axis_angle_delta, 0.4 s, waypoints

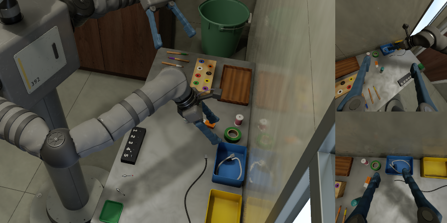R 658 141 1044, 49 29 -82, 52 -85 0, 70. L 434 267 1227, 73 -35 -59, -35 -93 13, 124. Camera 870 -531 1916, -33 57 -75, 86 52 2

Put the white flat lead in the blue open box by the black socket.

done
